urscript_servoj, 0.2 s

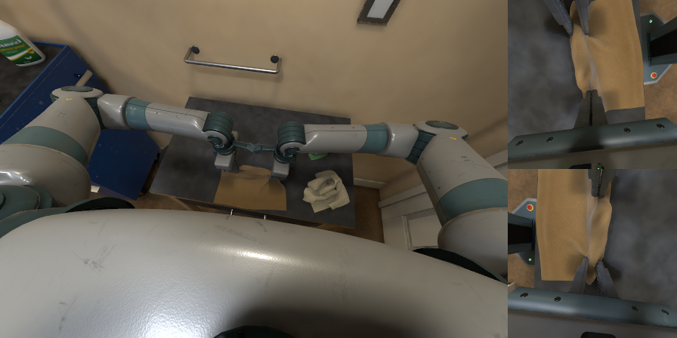R joints 60 24 -96 120 56 -84 9, 406 -24 793, 0 9 -100, 100 -3 0, 19. L joints 60 39 -95 128 56 -81 -1, 400 126 804, 0 -9 -100, -100 3 0, 2. Torso joints 768. Base. Camera 115 10 1470, 41 6 -91, 15 -99 0
servoj([1.0477, 0.4173, -1.6720, 2.0889, 0.9835, -1.4599, 0.1613]) # right
rq_move(216) # right
servoj([1.0422, 0.6814, -1.6503, 2.2320, 0.9856, -1.4181, -0.0092]) # left
rq_move(251) # left
set_torso([0.768])
set_base([0.000, 0.000, 0.0000])

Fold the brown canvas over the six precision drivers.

servoj([1.0277, 0.4170, -1.6850, 2.0690, 0.9584, -1.4412, 0.1537]) # right
rq_move(223) # right
servoj([1.0324, 0.6829, -1.6552, 2.2403, 0.9732, -1.4184, -0.0009]) # left
rq_move(201) # left
set_base([0.000, 0.000, 0.0001])
